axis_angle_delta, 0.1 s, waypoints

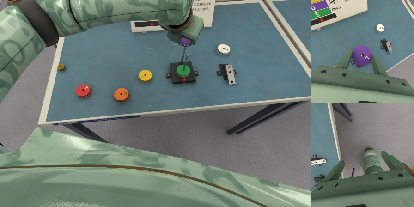R 340 -423 187, 0 0 -100, -84 -54 0, 110. L 542 5 200, 53 -21 -82, -36 -93 1, 56. Base. Head 12 64. Camera 123 13 543, 42 9 -90, 22 -98 0

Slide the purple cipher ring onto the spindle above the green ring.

right position: 0.1 0.1 0.0
left position: -0.3 -1.8 -1.0; rotation: -0.04 -0.01 -1.00 4.8; gripper: 4.6
base: -0.1 0.0 0.0
